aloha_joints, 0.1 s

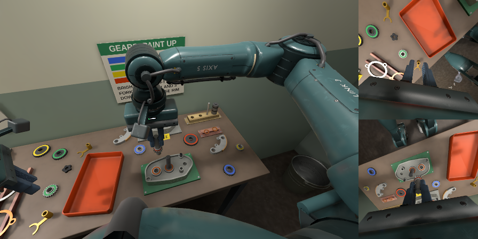R joints 96 23 -88 111 -83 92 -86, 368 -32 176, 0 0 -100, 9 100 0, 14. L joints 97 77 -96 129 -88 82 -8, 352 278 139, 6 -11 -99, -87 -49 0, 22. Torso joints 352. Base. Camera 108 -22 496, 70 -20 -69, -27 -96 0
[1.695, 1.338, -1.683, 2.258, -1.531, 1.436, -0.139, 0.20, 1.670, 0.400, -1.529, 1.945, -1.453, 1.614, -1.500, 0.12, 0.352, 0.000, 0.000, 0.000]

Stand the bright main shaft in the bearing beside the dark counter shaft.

[1.674, 1.480, -1.673, 2.216, -1.545, 1.465, -0.252, 0.20, 1.604, 0.364, -1.584, 1.950, -1.538, 1.556, -1.465, 0.00, 0.352, 0.000, 0.000, 0.000]
